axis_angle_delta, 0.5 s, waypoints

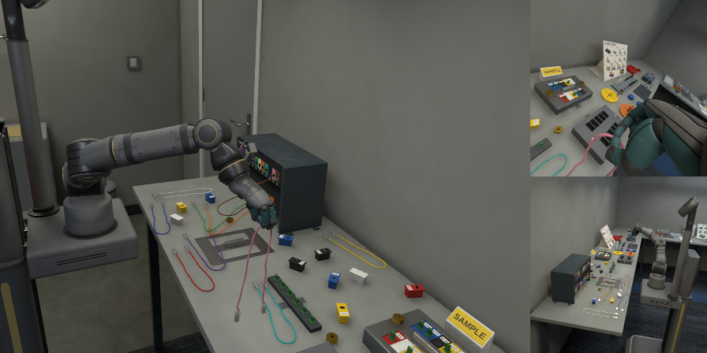R 354 -528 301, 25 4 -97, 16 -99 0, 0, tips 15 31 90, 16 43 92, 5 38 53. Base. Camera -6 -1192 706, 44 82 -36, 89 -45 5

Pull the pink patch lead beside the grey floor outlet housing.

position: -0.1 0.0 0.1; rotation: 0.92 0.39 -0.06 0.1; thumb: 0.1 0.8 -0.4; index: 0.2 -0.8 -0.6; middle: 0.0 0.0 0.0
base: 0.0 0.0 0.0
